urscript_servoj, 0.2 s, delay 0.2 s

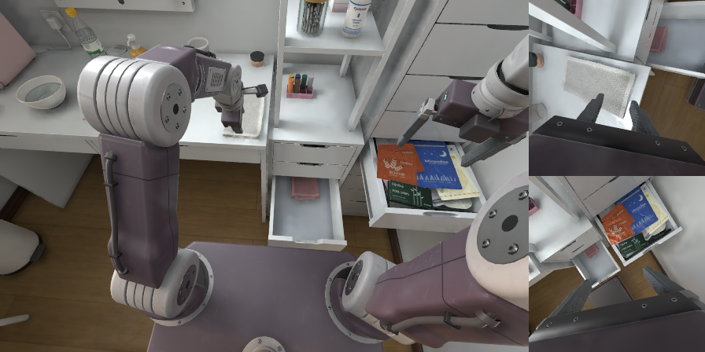R joints 26 -8 99 1 79 -6, 323 -311 1004, 17 -6 -98, -34 -94 0, 110. L joints -10 26 100 -8 29 -74, 542 122 830, 42 0 -91, -91 0 -42, 56. Torso joints 478. Camera 9 4 1375, 52 4 -85, 7 -100 0
servoj([0.4577, -0.1426, 1.7295, 0.0228, 1.3790, -0.1112]) # right
rq_move(0) # right
servoj([-0.1714, 0.4469, 1.7530, -0.1450, 0.5126, -1.2900]) # left
rq_move(126) # left
set_torso([0.478])

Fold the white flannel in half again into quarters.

servoj([-0.1736, 0.5472, 1.8898, -0.2473, 0.2818, -1.1845]) # left
rq_move(84) # left
